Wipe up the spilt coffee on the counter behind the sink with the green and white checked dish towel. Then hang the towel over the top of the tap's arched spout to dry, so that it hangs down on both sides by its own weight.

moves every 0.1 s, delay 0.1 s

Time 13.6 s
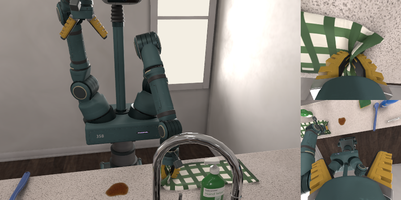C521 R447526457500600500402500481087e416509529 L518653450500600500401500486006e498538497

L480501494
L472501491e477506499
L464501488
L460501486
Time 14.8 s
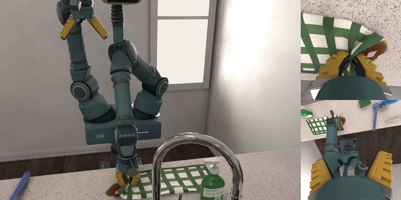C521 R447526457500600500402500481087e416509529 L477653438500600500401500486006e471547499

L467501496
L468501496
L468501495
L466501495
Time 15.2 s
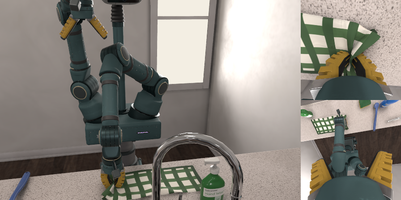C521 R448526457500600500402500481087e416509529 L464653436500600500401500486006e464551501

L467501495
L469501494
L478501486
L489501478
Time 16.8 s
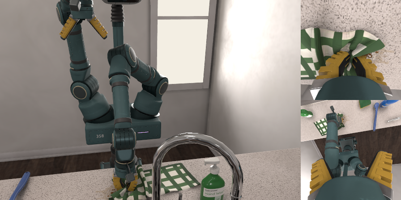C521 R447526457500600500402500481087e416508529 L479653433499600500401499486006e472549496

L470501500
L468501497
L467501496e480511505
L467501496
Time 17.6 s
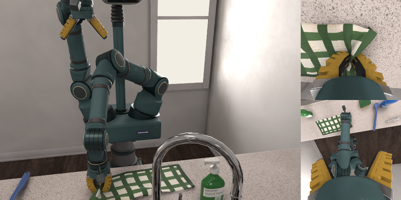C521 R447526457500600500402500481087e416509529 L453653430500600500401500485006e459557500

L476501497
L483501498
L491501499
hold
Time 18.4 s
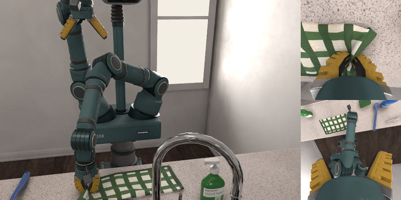C521 R447526457500600500402500481087e416509529 L446652429499600499401498484006e457558500

L502474496495495507500
L503463494493493509500e513471511
L505457492492491510500e515468513
L504452492491490512500e518466515
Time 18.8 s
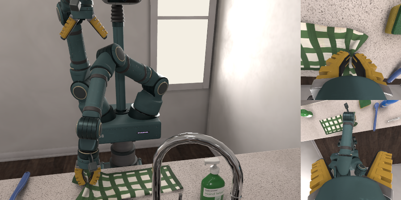C521 R447526457500600500402500481087e416508529 L447638426487599489404485475006e462547504

L504451492490489512494
L505451491490489512500
L505451490491489512500
L506452489491490512500
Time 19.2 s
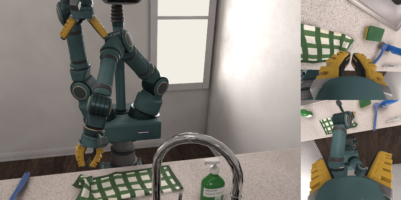C521 R447526457500600500402500481087e416508529 L449617423473592472414464464003e471534511

L507455488491490512500
L509454484490489513500
L510458483491490512500
L506476489494494507500
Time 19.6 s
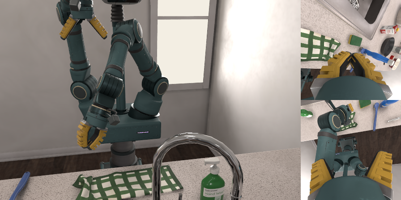C521 R447526457500600500402500481087e416508529 L453598417463581455428444458000e481526516

hold
hold
hold
hold
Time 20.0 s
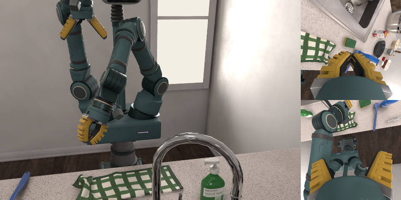C521 R447526457500600500402500481087e416508529 L453596416462580453430442458000e482525516

L500505502501501499540
L498511503503502497540
L496522506506504493540
L494531509508506490540
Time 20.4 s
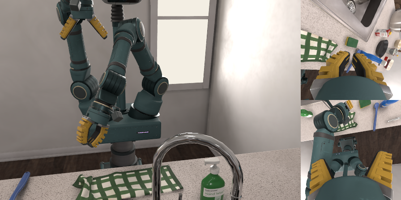C521 R447526457500600500402500481087e416508529 L453601417465583458426447458031e479527515

L494537511510507489527
L494540512511507488500
L494542513512508488500
L493542513512508488500
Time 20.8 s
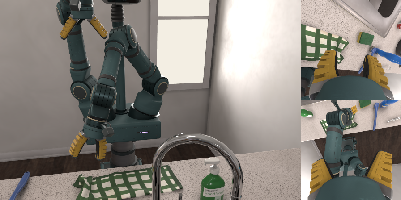C521 R447526457500600500402500481087e416508529 L450617422476594475414468460059e471535510

L493541513511508488500e474528489
L493541513511508487500
L493539512511508488500
L494535511510506490500
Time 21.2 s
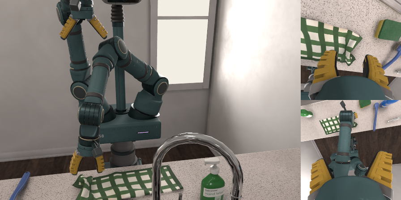C521 R447526457500600500402500481087e416509529 L447635428492599493406490467059e460547506

L497525508507504493500
L498516505504503495500
L498507502
L499502501
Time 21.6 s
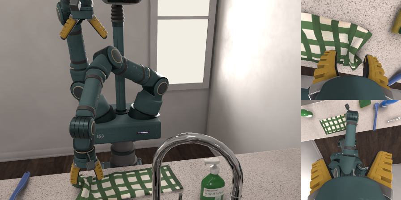C521 R447526457500600500402500481087e416509529 L446642430500600500404500471059e457554504

hold
hold
L500504500
L500510500
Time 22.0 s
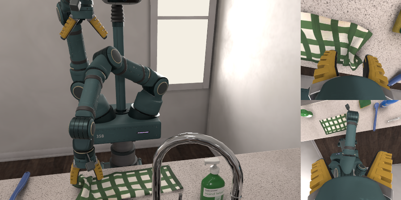C521 R447526457500600500402500481087e416509529 L446643430500600500404500471059e457554504

L500516500
L500519500
L500516499
L500513500
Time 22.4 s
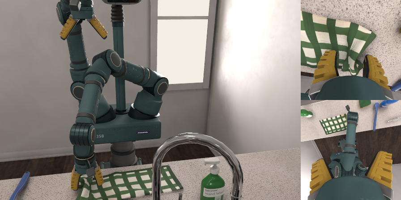C521 R447526457500600500402500481087e416509529 L446650430500600500404500471059e456557502

L500511500
L500510500500500500482
L501506500
L502502501500500500465
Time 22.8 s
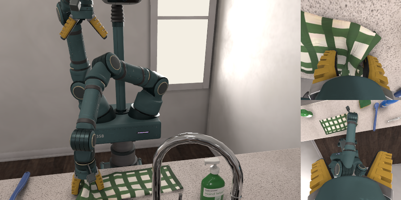C521 R447526457500600500402500481087e416509529 L446653430500600500404500471059e456559501

hold
L500502500500501500464
L500503500
L501502501500500501493
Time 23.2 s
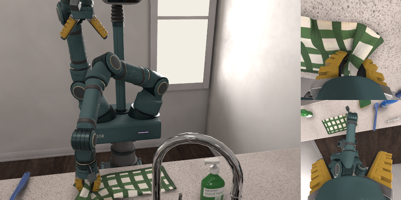C521 R447526457500600500402500481087e416509529 L447653430501600500404501472012e456559501

L502501501500500501494
hold
L502501500
hold
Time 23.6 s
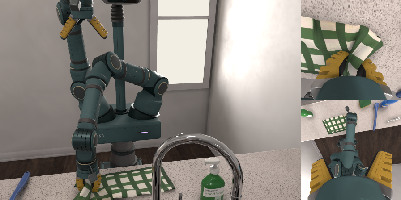C521 R447526457500600500402500481087e416509529 L447653430500600500404500472006e457558501

L502501501500500500490
hold
L501501500
hold
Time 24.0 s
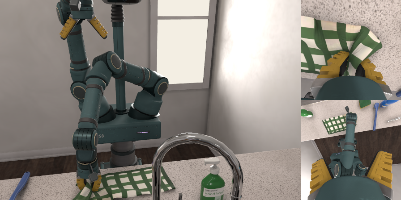C521 R447526457500600500402500481087e416509529 L447653431500600500404500472003e457558501

hold
L502497500499499501500
L502491498498498502500
L502481496496496504500
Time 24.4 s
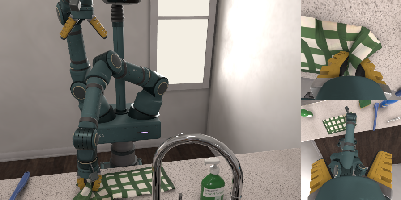C521 R447526457500600500402500481087e416509529 L448652430498600498404498470003e458556501

L503471495494494507500e508477509
L504459493492493509500
L504453492490492511500
L504448491489490512500
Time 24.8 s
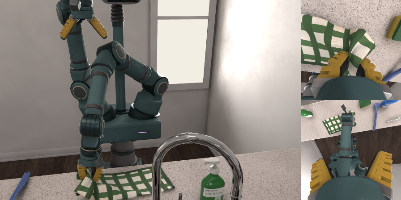C521 R447526457500600500402500481087e416508529 L449636427487598486409482462003e463544506

L505447491489490512500
L505447490489490512500
L505447488489490513500e522473518
L507450486489490512500
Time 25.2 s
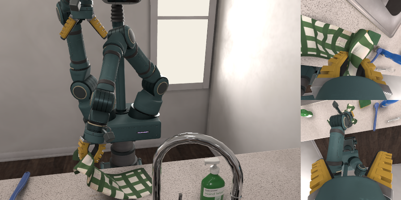C521 R447526457500600500402500481087e416508529 L451613423473591468421460454003e473531514

L509450483489490512500
L510453481489490512500
L512454478489490513500
L513456475488490513500
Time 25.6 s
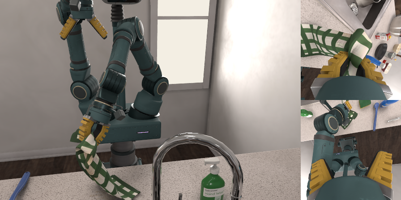C521 R447526457500600500402500481087e416508529 L456593415463578449437439452003e483524518

L515458472488490512500
L516460469489490512500e516499496
L517461467489491512500e515502492
L519461465488490513500
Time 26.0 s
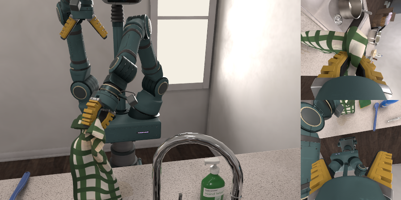C521 R447526457500600500402500481087e416509529 L462575402460561432456422456003e490523516

L520463464488490513500
L520463464489490512500
L517466466489491511500
L514470471490492510500
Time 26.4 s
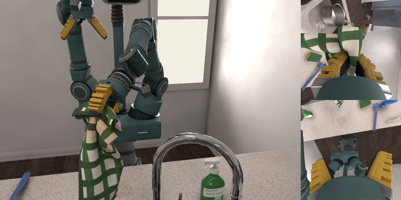C521 R447526457500600500402500481087e416509529 L470560387461542418477410464003e496526510

L513476477492493509500
L509483484495495506500
L505490491497498503500
L502495495498499502500
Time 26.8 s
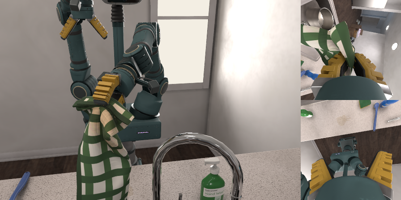C521 R447526457500600500402500481087e416509529 L474552380464532412487405470003e498529507

hold
L500499500
hold
hold
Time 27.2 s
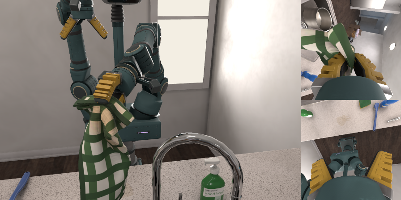C521 R447526457500600500402500481087e416509529 L475552379464531412489405471003e499529506

hold
hold
hold
hold
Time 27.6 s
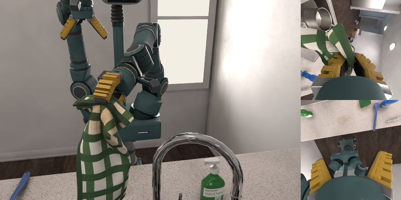C521 R447526457500600500402500481087e416509529 L475552380464531412489405471003e499529506

hold
hold
hold
hold
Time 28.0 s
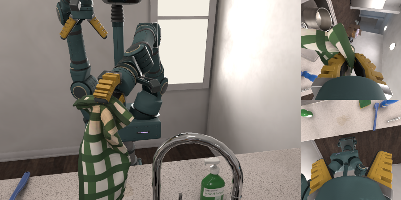C521 R447526457500600500402500481087e416509529 L475552380464531412489405471003e499529506

hold
hold
hold
hold
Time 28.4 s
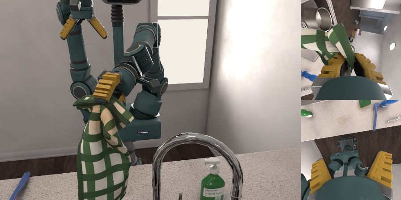C521 R447526457500600500402500481087e416509529 L475552380464531412489405471003e499529506

hold
hold
hold
hold
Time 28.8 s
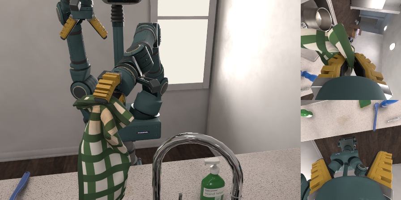C521 R447526457500600500402500481087e416509529 L475552380464531412489405471003e499529506

hold
hold
hold
hold
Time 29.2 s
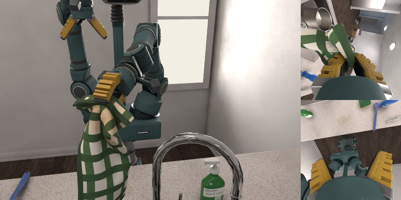C521 R447526457500600500402500481087e416509529 L475552380464531412489405471003e499529506

hold
hold
hold
hold
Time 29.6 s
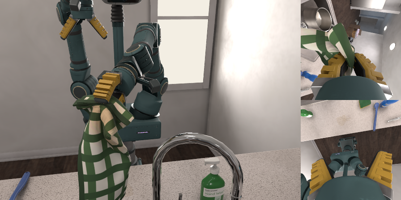C521 R447526457500600500402500481087e416509529 L475552380464531412489405471003e499529506

hold
hold
hold
hold
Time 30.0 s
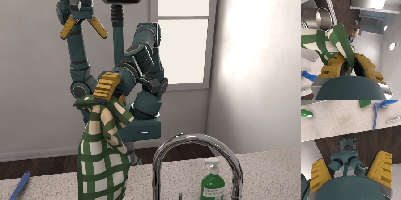C521 R447526457500600500402500481087e416509529 L475552380464531412489405471003e499529506

L502500496499500500500
L505500490
L510501481498499501500
L514501473498498501500
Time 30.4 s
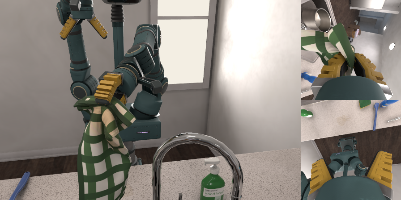C521 R447526457500600500402500481087e416509529 L477552375464529411489404473003e499532503

L522501467497498501500
L529501465495498502500
L540501470493498503500
L545500479493498503500
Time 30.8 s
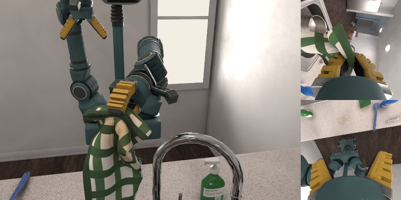C521 R447526457500600500402500481087e416509529 L488552362466523409492403478003e503546491

L550499489495498502500e524515490
L549499497497498501500
L549499504500498500500
L549499510502498499500
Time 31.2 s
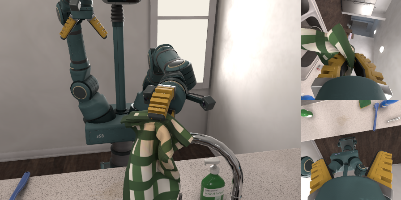C521 R447526457500600500402500481087e416508529 L509552360468519407494402482003e514549489

L546499516503498499500
L540500520504499499500
L528500526504500499500
L520501531503501499500
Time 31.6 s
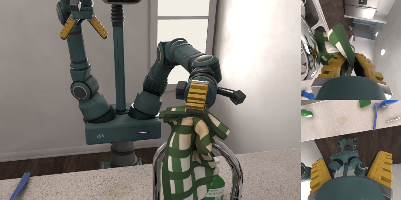C521 R447526457500600500402500481087e416508529 L526552368470524408493403477003e522541495

L514503534503501499500
L513506534504501499500
L510513530505502498500e505481522
L508521524507502498500
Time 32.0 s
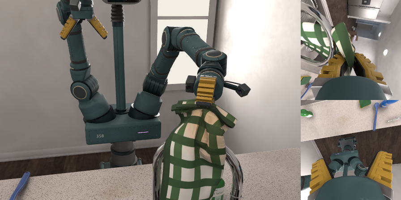C521 R447526457500600500402500481087e416508529 L532555382469529409490404473003e526530507

L506528518509501497500
L505530512508500497500
L502531504507500498500
L499530497505501499500
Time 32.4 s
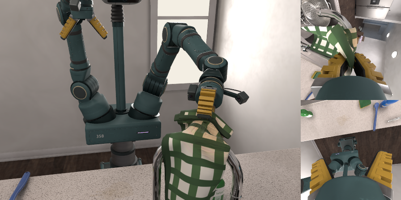C521 R447526457500600500402500481087e416509529 L534567387470540413487408462003e526529509

L496528490
L496524487501500500500
L496518489
L497512493
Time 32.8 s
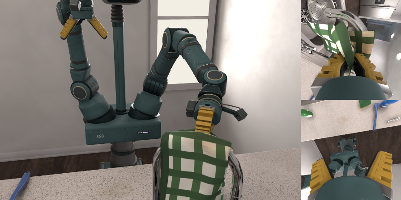C521 R447526457500600500402500481087e416509529 L532578383469542415486409460003e526534503

L499504497
L500502499
hold
hold
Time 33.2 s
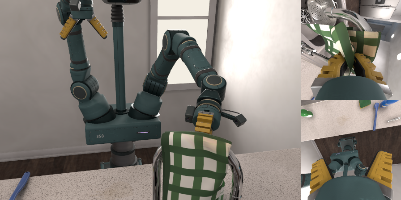C521 R447526457500600500402500481087e416509529 L532579382469542415486409460003e526535502

hold
hold
hold
hold
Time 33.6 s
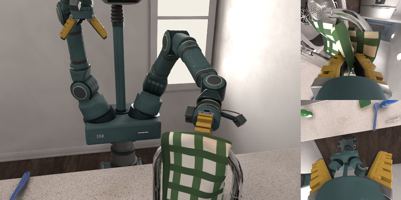C521 R447526457500600500402500481087e416509529 L532579382469542415486409460003e526535502

hold
hold
hold
hold
